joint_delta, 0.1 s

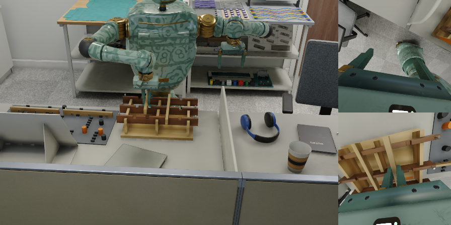R joints 104 30 -92 96 -123 107 40, 525 -123 159, -1 0 -100, -16 -99 0, 11. L joints 77 81 -45 140 153 -134 109, 334 327 233, 0 0 -100, 0 -100 0, 110. Torso joints 240. Base. Camera 2011 -216 1007, -84 11 -52, 13 99 1

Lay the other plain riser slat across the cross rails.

R479485500486489482524489 L499501501500500501499500 B500500500
